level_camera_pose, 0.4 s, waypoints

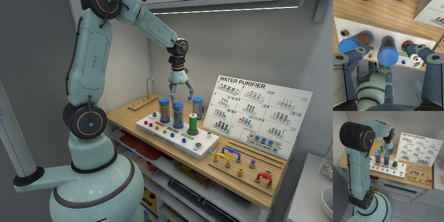R 41 395 850, 1 100 1, 52 0 -85, 88, tips 0 -52 146, 46 26 146, -45 27 147. Base. Camera 591, -3 48 88, 100 5 0
R510599463501600501552500415088t500500500i500500500m500500500 B500500500

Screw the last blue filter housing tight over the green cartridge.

R517597469501600501596500473092t500498500i500501500m498500500
